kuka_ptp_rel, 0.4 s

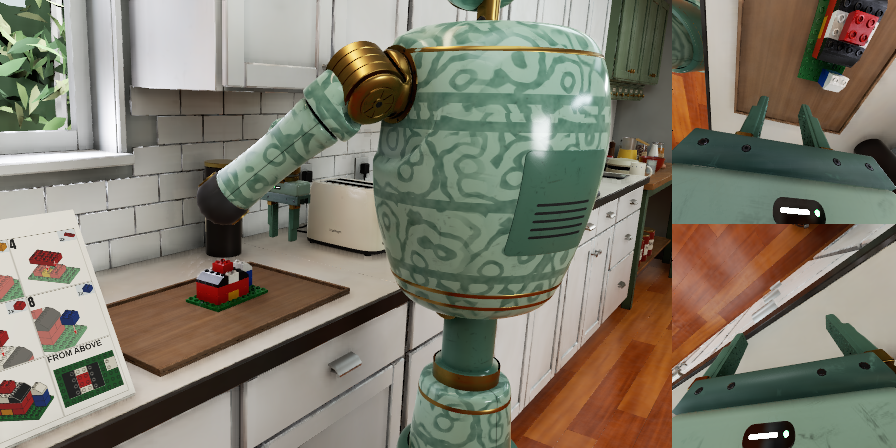R joints 39 -18 49 90 95 128 87, 436 -366 985, 0 0 -100, 0 100 0, 110. L joints 37 37 -43 114 108 -142 44, 387 209 1057, 1 0 -100, 90 44 1, 43. Torso joints 503. Base. Camera -778 763 1374, 84 -50 -22, -50 -86 4

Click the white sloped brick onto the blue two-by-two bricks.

R: PTP_REL {A1 -0.02, A2 -0.03, A3 -0.03, A4 0.01, A5 0.01, A6 -0.04, A7 0.06}
L: PTP_REL {A1 7.15, A2 2.27, A3 -10.18, A4 8.24, A5 5.20, A6 2.15, A7 11.97}
